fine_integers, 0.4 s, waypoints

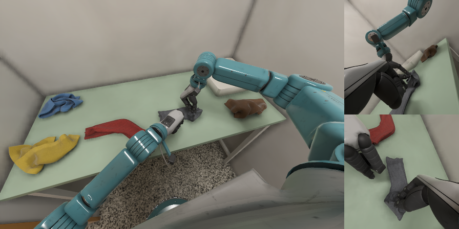R 470 -262 858, -39 -23 -89, 77 45 -46, 0, tips 15 39 125, 22 48 125, 4 48 126. L 419 -175 870, 31 -47 -83, -46 69 -56, 0, tips 22 -44 80, 17 -47 124, 6 -44 75. Base. Head -22 52. Camera 157 -28 1306, 57 -23 -79, -38 -93 0
47048,-26166,85756,-14119,-24745,5996,0,1540,3917,12513,2156,4834,12499,435,4815,12582,41892,-17541,86991,-8234,27357,-8345,0,2151,-4435,8008,1739,-4663,12413,622,-4359,7459,0,0,0,-3847,9085

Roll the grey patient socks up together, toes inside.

46501,-26708,85733,-14611,-24704,5387,0,1761,6246,11541,1931,3587,11983,487,4029,12159,41685,-17595,86995,-8121,27413,-8361,0,2140,-4444,7992,1697,-4703,12427,550,-4365,7540,54,-31,-3,-3817,9085
